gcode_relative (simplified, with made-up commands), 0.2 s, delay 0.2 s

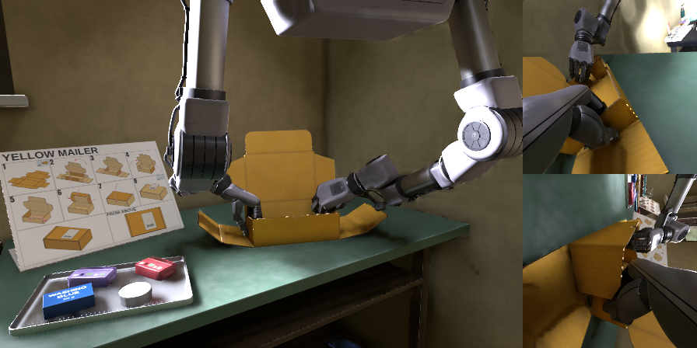R 358 -133 814, 75 -8 -66, 7 100 -4, 0, tips 14 41 123, 21 53 126, 5 52 125, -11 51 122, -28 49 109. L 329 107 799, -4 -6 -100, 7 100 -6, 0, tips 15 -40 124, 21 -52 124, 5 -52 125, -11 -51 120, -29 -50 110. Base. Camera -532 334 1109, 94 -29 -17, -30 -95 -3

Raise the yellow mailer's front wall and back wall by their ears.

T1 G91 G1 X-0.1 Y-0.2 Z-0.3
T2 G91 G1 X-1.2 Y-0.2 Z-1.0 A-1.3 B-7.6 C-0.1 S0.0
